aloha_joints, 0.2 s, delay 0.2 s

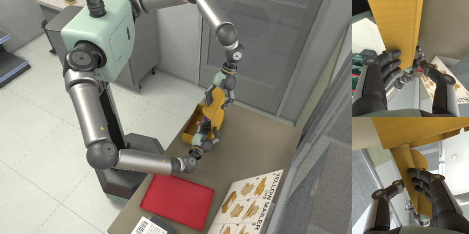R joints 64 55 -106 86 18 44 -15, 579 -128 982, 23 97 -10, -96 25 15, 5, tips 0 -13 142, 23 3 143, 0 10 145, -23 16 145. L joints 111 3 -115 68 -58 43 -24, 582 -81 1098, -15 -32 -94, 98 -18 -10, 41, tips 0 30 145, 23 -28 146, 0 -29 146, -23 -28 146. Torso joints 800. Base. Camera 645 -867 1934, -20 61 -77, 96 28 -3
[1.941, 0.044, -2.000, 1.193, -1.013, 0.752, -0.426, 0.32, 0.000, 0.030, 0.145, 0.023, -0.028, 0.146, 0.000, -0.029, 0.146, -0.023, -0.028, 0.146, 1.120, 0.960, -1.844, 1.498, 0.306, 0.773, -0.257, 0.04, 0.000, -0.013, 0.142, 0.023, 0.003, 0.143, 0.000, 0.010, 0.145, -0.023, 0.016, 0.145, 0.800, 0.000, 0.000, 0.000]

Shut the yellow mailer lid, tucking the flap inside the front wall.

[1.922, 0.005, -2.025, 1.214, -1.031, 0.696, -0.400, 0.30, 0.000, 0.029, 0.145, 0.023, -0.027, 0.147, 0.000, -0.027, 0.147, -0.023, -0.027, 0.147, 1.120, 0.960, -1.844, 1.498, 0.307, 0.773, -0.257, 0.00, 0.000, -0.008, 0.140, 0.023, -0.001, 0.141, 0.000, 0.009, 0.144, -0.023, 0.015, 0.144, 0.800, 0.000, 0.000, 0.000]
